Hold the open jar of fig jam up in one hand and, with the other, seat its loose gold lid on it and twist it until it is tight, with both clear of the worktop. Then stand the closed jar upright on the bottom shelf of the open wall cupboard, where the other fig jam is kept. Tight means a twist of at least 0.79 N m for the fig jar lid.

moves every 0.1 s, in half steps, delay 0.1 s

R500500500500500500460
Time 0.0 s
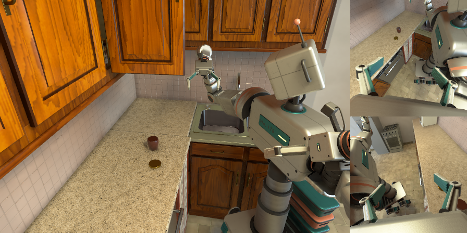C528 R537622558493557418400500508144e567663632 L581605387472565571596518522144e634636321

R492506493502502499460
R480512483503504496460
R459528465504510491460
R437542447507516487474
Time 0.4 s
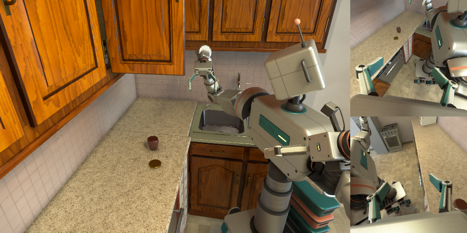C528 R535624556493557418400501509111e567663632 L581605387472565571596518522144e634636321

R418558432510522484500
R408570426511526483500
R403582426511530483500
R404590433512530485500e496466505
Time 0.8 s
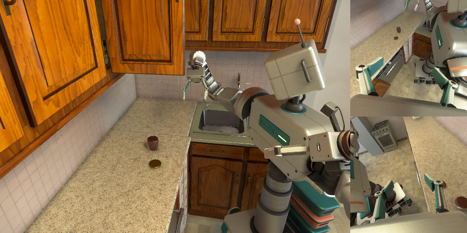C528 R523633546490563423403509520099e567659632 L581605387472565571596518522144e634636321

R405598439512532485500e481472494
R406604445515534485500e465494484
R407610451515534485500e449516472
R411616458518534486500e444534466
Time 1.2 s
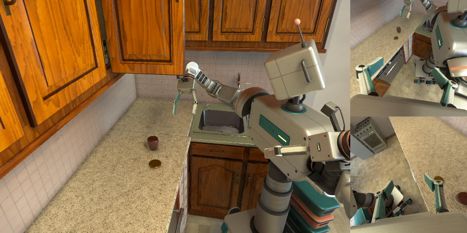C528 R508648537484570430409516538099e564654632 L581605387472565571596518522144e634636321

R413622466518534486500e443540460
R416626474520534487500e447542460
R417628480521534489500e451542458
R421630487524534490500e456542460
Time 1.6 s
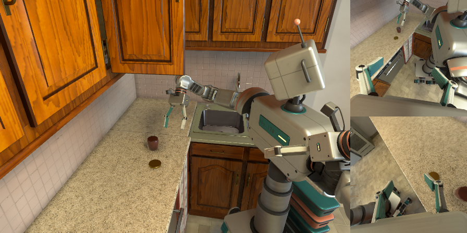C528 R494668531478578441418519555099e555660626 L581605387472565571596518522144e634637321

R423634495525532492500
R425636503528532492500
R426636509529530494500
R429636515531528495500
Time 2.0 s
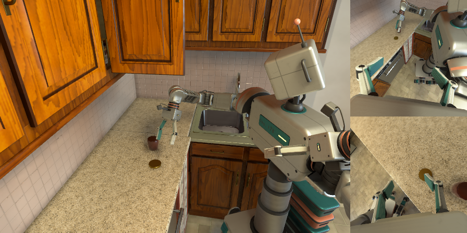C528 R482689530474586456430514570099e549666620 L581605387472565571596518522144e634636321

R433626519529524496500
R440612520528520497500
R456588519524516499500
R471560513516512501500
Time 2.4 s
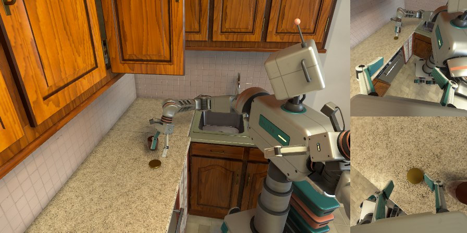C528 R472708533472592473440505580099e543671613 L581605387472565571596518522144e634636321

R481534507510508502500
hold
hold
hold
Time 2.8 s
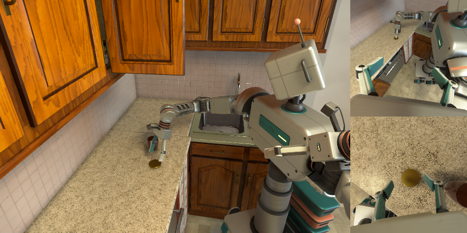C528 R469714534471594480443500582099e541672610 L581605387472565571596518522144e634636321

hold
hold
R497514499
R492528497
R487546498
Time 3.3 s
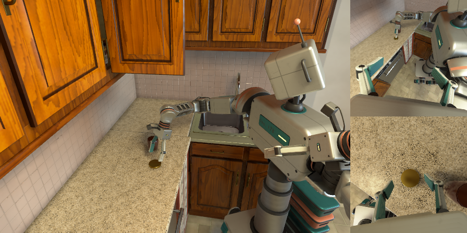C528 R468715534471594480443500582099e541673610 L581605387472565571596518522144e634636321

R487554496500498500500
R489554497
R492550497
R495538498500500500500
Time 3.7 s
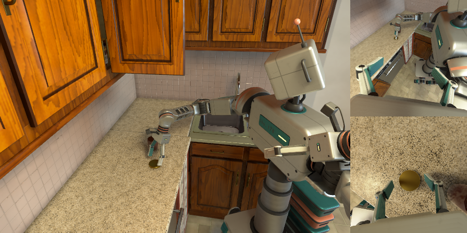C528 R467722534471594480443500582099e541676608 L581605387472565571596518522144e634636321

R497528499
hold
R500508500
hold
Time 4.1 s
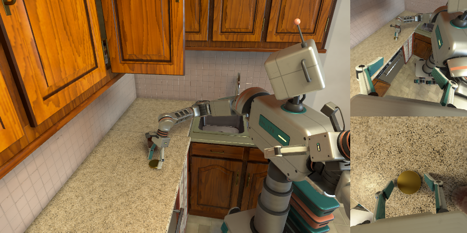C528 R466727534472594480443500582099e542678608 L581605387472565571596518522144e634636321

hold
R500500500500500500460
R500500500500500500460
R500500500500500500460
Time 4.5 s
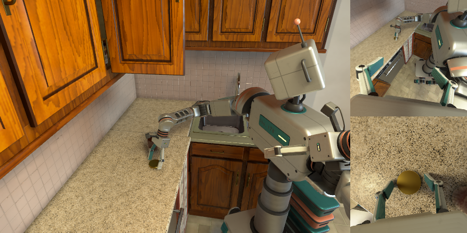C528 R466728534471594480443500582099e542678608 L581605387472565571596518522144e634636321

R500500500500500500460
R500502500500500500460
R500502500500500500490
R500502500500500500490
R500502500500500500490
hold
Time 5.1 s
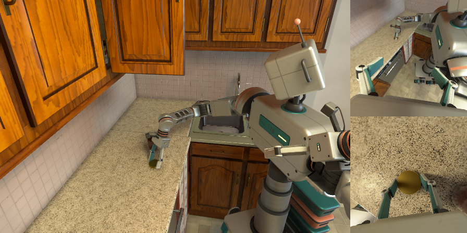C528 R466728534471594480443500582073e542678608 L581605387472565571596518522144e634636321

hold
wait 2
R500486496
R502468487e489494492
R505442466500496500500e476488481
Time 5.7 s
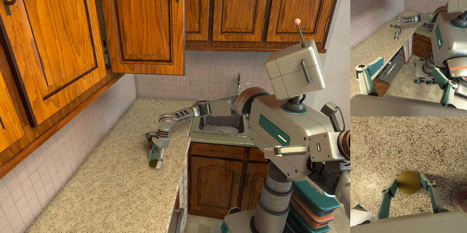C528 R466727534471594480443500582073e542678608 L581605387472565571596518522144e634636321

R512428440500490500500
R517434408500482500500
R522450382500476500500
R525466365500474500500
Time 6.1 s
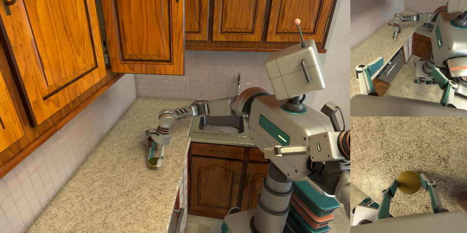C528 R468717523472594478438500579073e537676604 L581605387472565571596518522144e634636321

R526476360500472500500
R527486357499470498500e446486413
R528494355499470498500
R528502355498470501500
